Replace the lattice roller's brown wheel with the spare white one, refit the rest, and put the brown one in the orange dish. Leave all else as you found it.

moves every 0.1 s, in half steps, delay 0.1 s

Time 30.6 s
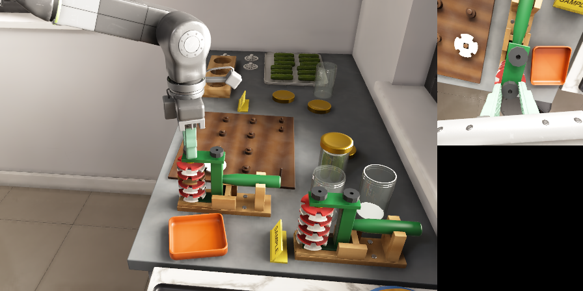C534 R488613419500600500521500402027e409511399

R497498500500500500507
hold
hold
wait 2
R498498499500504500500
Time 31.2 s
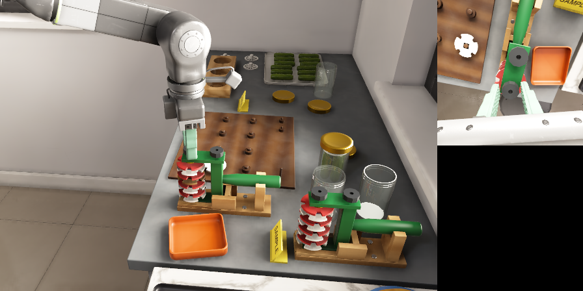C534 R488613419500600500520500402034e409511399

R498498499500538500500
R497498498500580500500
R496498499498604499500
R496498499498610499500
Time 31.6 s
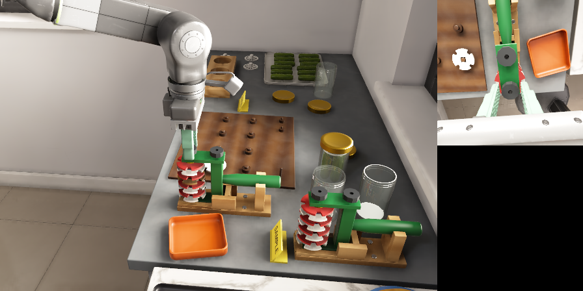C534 R488613419500600499471499404034e409511399

R497498500500612500500
R498498499500612500500
R498498499498612499500
R497498500498610499500
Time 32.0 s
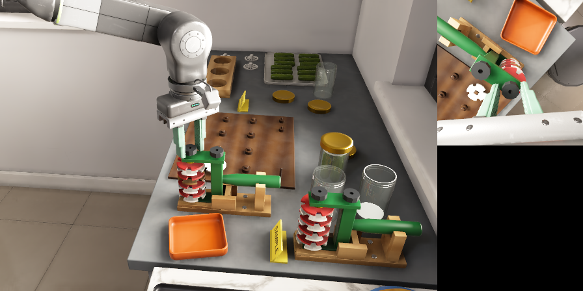C534 R488613419499600499409499458034e409512399

R496498499500610500500
R496498499500612500500
R497498500500612500500
R497498500500610500500
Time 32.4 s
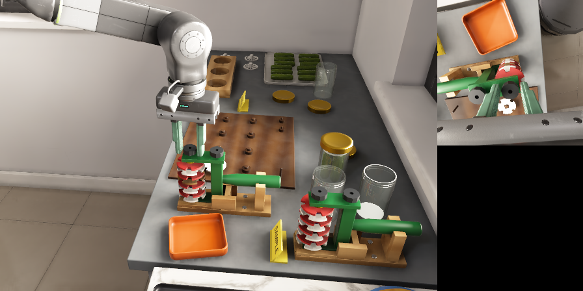C534 R488613419499600500408499540034e409512399

R498498499498610499500
R498498499498612499500
R497498500500612500500
R497498500500610500500
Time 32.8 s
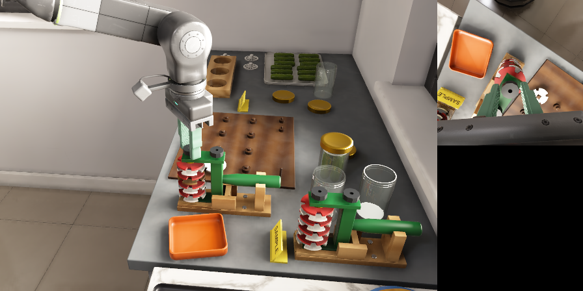C534 R488613419499600500468500595034e409512399

R496498499500610500500
R496498499500610500500
R498496499498612499500
R498498499498612499500
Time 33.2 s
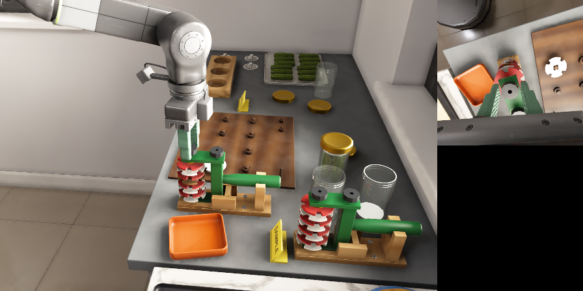C534 R488613419500600500549500587034e409511399

R497498500500610500500
R497498500501610498500
R498498499498612499500
R497498498500608500500
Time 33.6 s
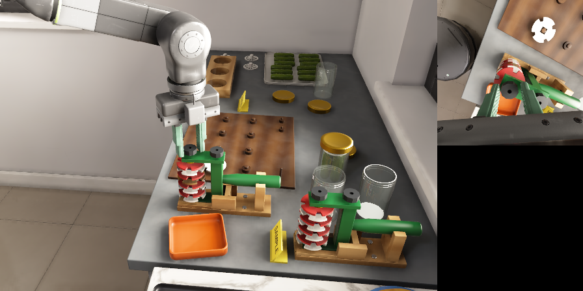C534 R488613419500600500598500522034e409511399

R497498500500574500500
hold
hold
R497498500501500498487
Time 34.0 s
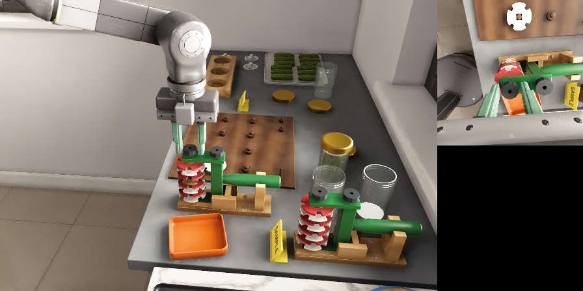C534 R488613419500600500599500489034e409511399

hold
R497498498500500500500
hold
hold
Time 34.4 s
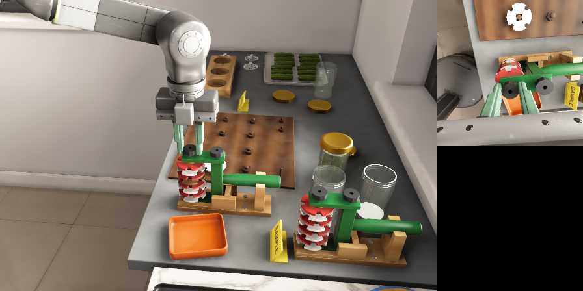C534 R488613419500600501599500489027e409511398

hold
R498500499500496500492
R498500499500462500500
R498500499500418500500
R497500500500396500500
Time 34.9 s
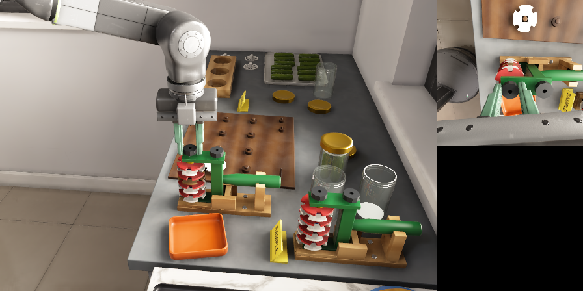C534 R488613419500600501598500519026e409511398

R497500500500390500500
R498500499500388500500
R498500499500388500500
R497500500500388500500
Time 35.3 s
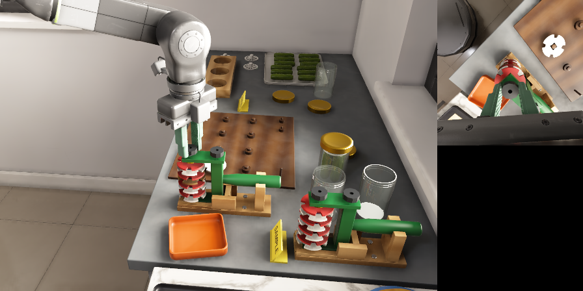C534 R488613419500600500552500586026e409511398

R497500500500390500500
R497500500502390501500
R497500500502388501500
R497500500500388500500
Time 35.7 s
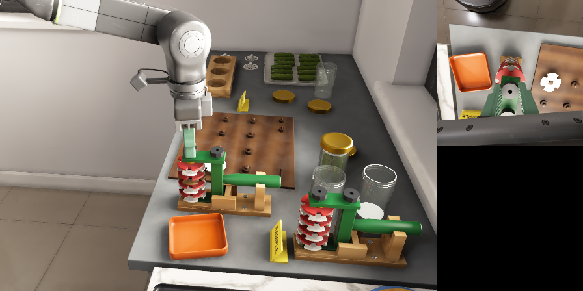C534 R488613419500600500471500596026e409511399

R497500500500388500500
R497500500502388501500
R497500500502390501500
R497500500502390501500
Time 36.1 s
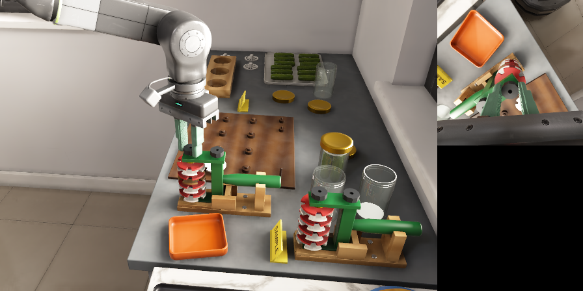C534 R488613419500600500410500543026e409511399

R497500500502388501500
R497500500502388501500
R497500500502390501500
R496500499500390500500
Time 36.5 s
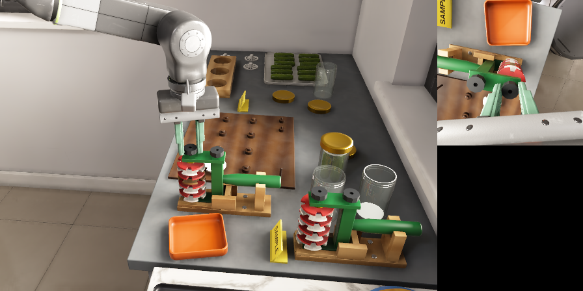C534 R488613419500600500408500461026e409511399

R496500499500388500500
R496500499500388500500
R497500500500388500500
R497500500500390500500
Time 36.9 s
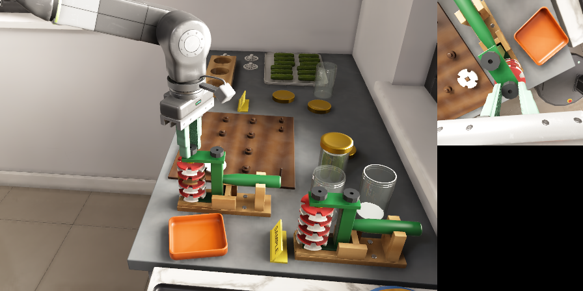C534 R488613419500600500467500405026e409511399

R497498500500392500500
R496496499500426500500
R496494499500470500500
hold
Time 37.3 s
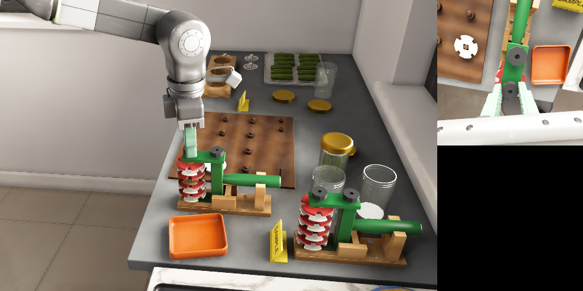C534 R488613419500600500521499402026e408511399

R498496499
hold
hold
R497480500
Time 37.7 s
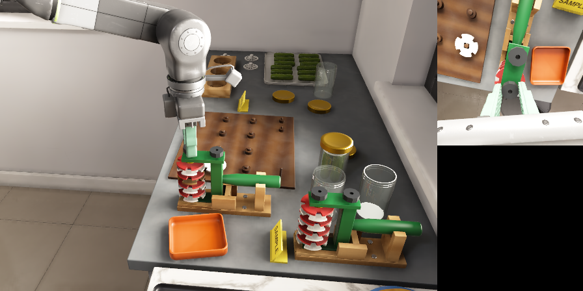C534 R488613419500600500521500402026e408511399

R496462502500508500500
R494454511500544500500
R493460525500582500500
R489472550500600500500
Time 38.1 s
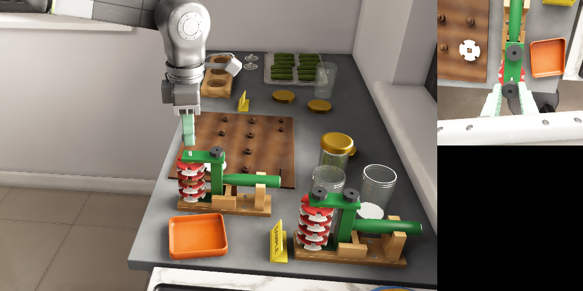C534 R488604422500600500489500401026e406510398

R484486573498604499500
R483506588498606499500
R482528589500606500500
R483554578500604500500
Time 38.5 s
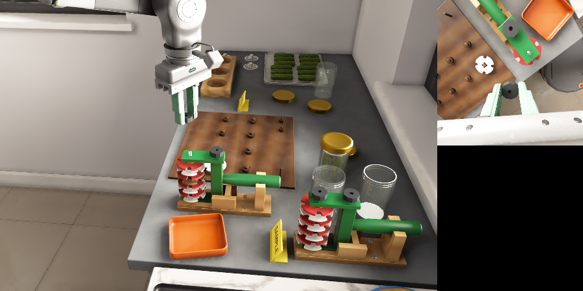C534 R485606439500600499421499438026e406512407

R487572563501604498500
R490588545501606498500
R492596530500606500500
R494592518500604500500
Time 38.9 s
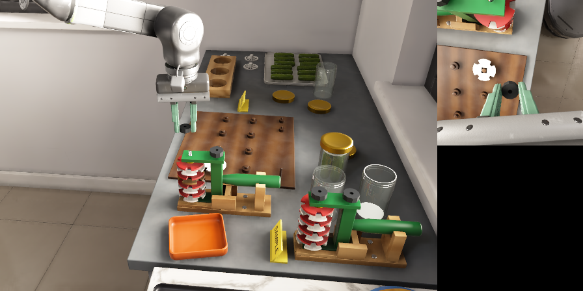C534 R483624450499600499401499513026e411520416

R495580509501604498500
R496556502501604498500
R498532499500598500500
R498514499500562500500
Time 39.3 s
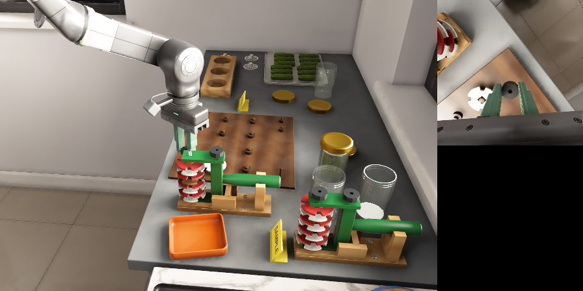C534 R482638452499600500437499578026e415525419

hold
R497500500
R498498499500500500500
R498498499
hold
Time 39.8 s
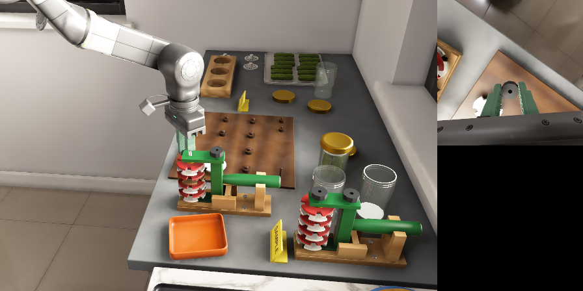C534 R483639452499600500445499584026e415525419

hold
R491498498
R484498498500500497500
R472498496
R465498496
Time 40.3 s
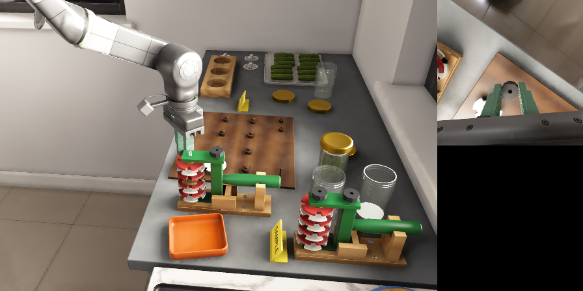C534 R480638451500600500445500583026e413523419

R470498497
R478498499
hold
hold
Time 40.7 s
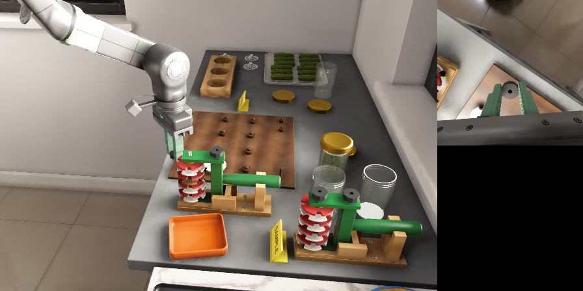C534 R475639451500600500445500583026e410521419

R498498499
hold
R498500499
R498508499
R496518499
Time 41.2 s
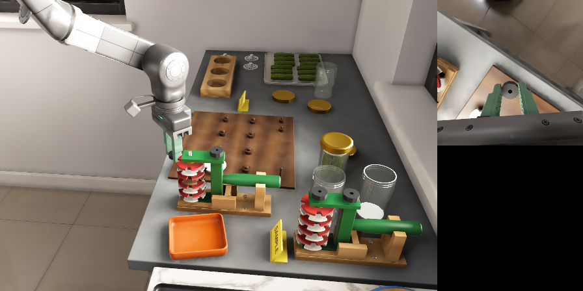C534 R475639451500600500445500584026e411522419

R496526499
R497526500
R498516499
hold
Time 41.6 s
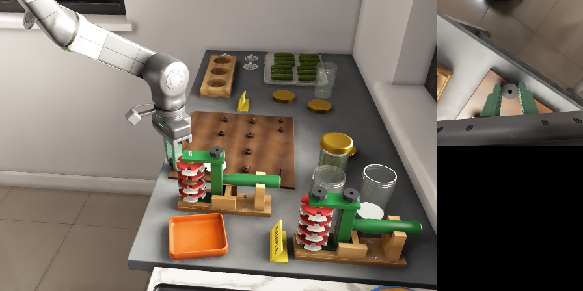C534 R475645451500600500445500584026e413524421

hold
hold
R498498499500500500512
hold
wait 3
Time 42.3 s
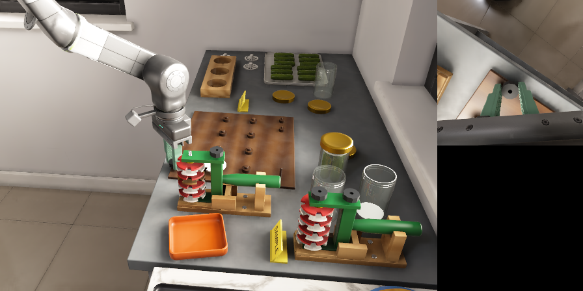C534 R475645451500600500445500584038e413524421

hold
R499496502
R499484502
R498466499500506500500
R500440497500544500500
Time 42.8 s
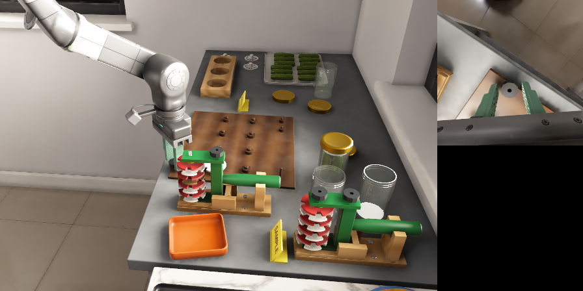C534 R475642451500600500445500584038e411522420

R502418494500586500500
R506406489500606500500
R512402481500610500500
R522404471500608500500
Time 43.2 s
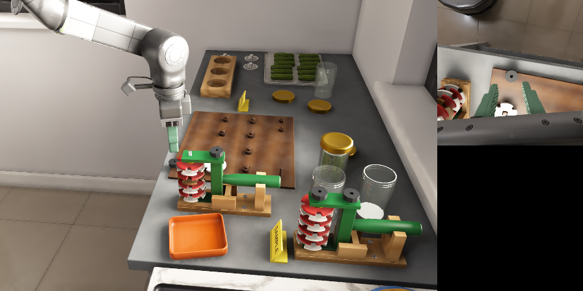C534 R476625449500600500506500600038e406515413

R531412460500608500500
R542426446500608500500
R550444435500608500500
R557462426499610502500
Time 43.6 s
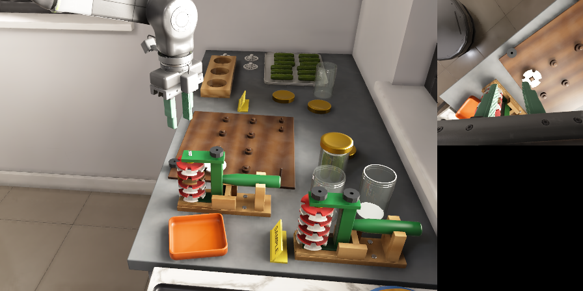C534 R484607440500600501577500564038e406512405

R560480422497610500500
R557496426498608499500
R551510433498608499500
R536522450498608499500
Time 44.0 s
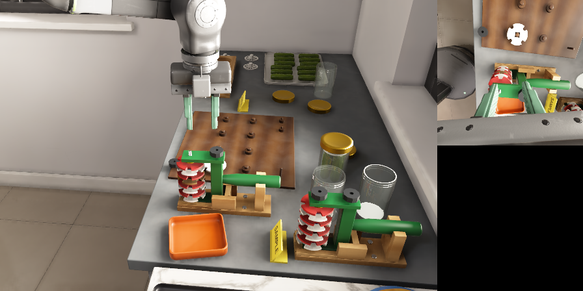C534 R497604423500600500599500487038e414515400

R520532470498600499500
R507536488500562497500
R500538497501522498500
R496526499500504500500
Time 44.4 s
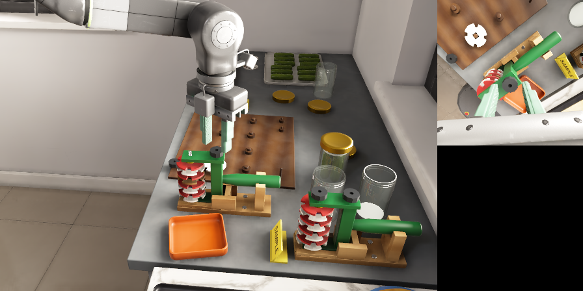C534 R502611418500600500576500434038e418518399

R497510500
hold
hold
hold
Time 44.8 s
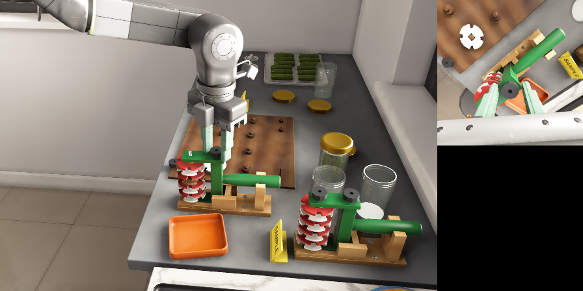C534 R502614418500600500575500434038e418518400

R498498499500500500481
hold
hold
hold
hold
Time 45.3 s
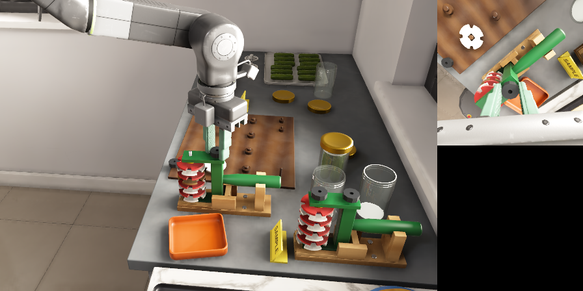C534 R502614418500600500575500434027e419519400

hold
R496498499501476498500
R496498499501432498490
R497498500500404500500
R497498500500396500500
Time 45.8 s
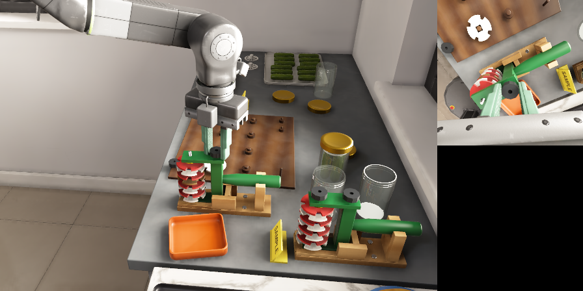C534 R502614418500600500596500471027e418518400

R497498500500394500500
R497498500502394501500
R497498500502394501500
R496498499502394501500
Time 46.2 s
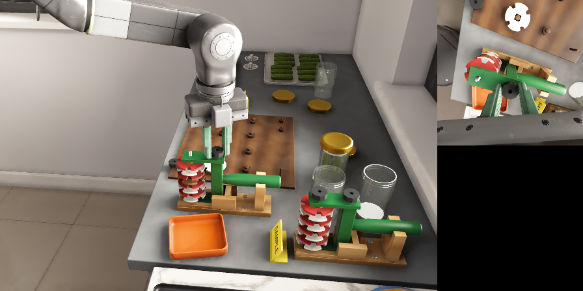C534 R502614418500600500588500548027e418518400

R497498498502394501500
R497498498500394500500
R497498500499394502500
R497498500499394502500
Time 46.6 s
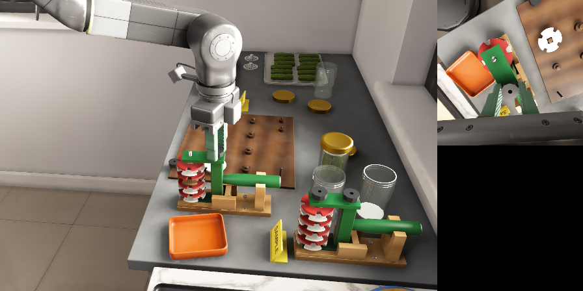C534 R502614418500600500526500596027e418518400

R497498500500394500500
R498498499500394500500
R497498500500394500500
R497498500500394500500
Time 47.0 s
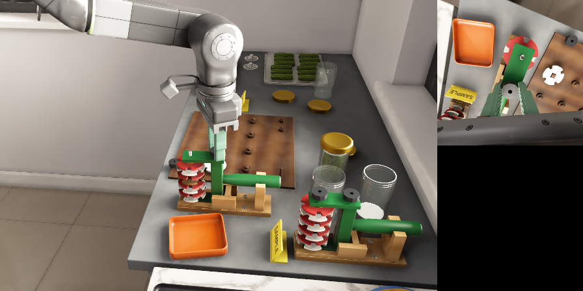C534 R502614418500600500449500586027e418518400

R497498500500394500500
R497496500500394500500
R497496500502394501500
R496498499502394501500
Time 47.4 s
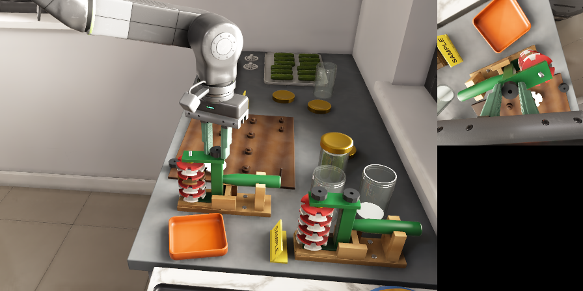C534 R502614418500600500403500524027e418518400

R497498498500394500500
R496498499500394500500
R497498500502394501500
R497496500502394501500
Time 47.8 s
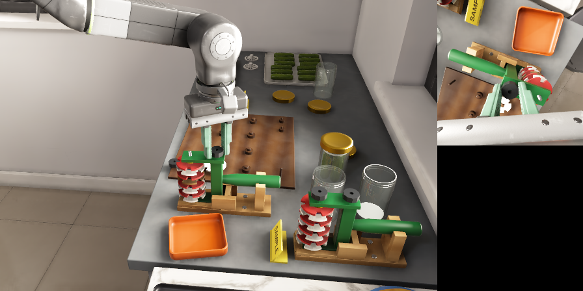C534 R501614418500600500415500447027e418518400

R498498499500394500500
R498498499500394500500
R497498500500394500500
R497498500500394500500
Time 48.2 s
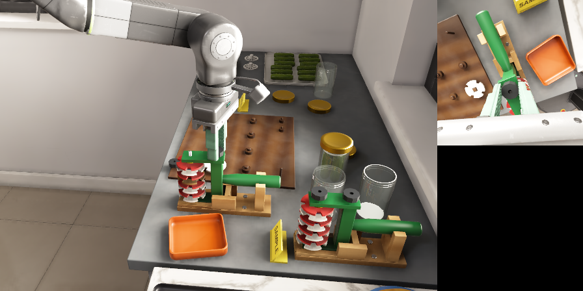C534 R502614418500600500479500402027e418518400

R496498499500418500500
R496498499500460500500
hold
hold
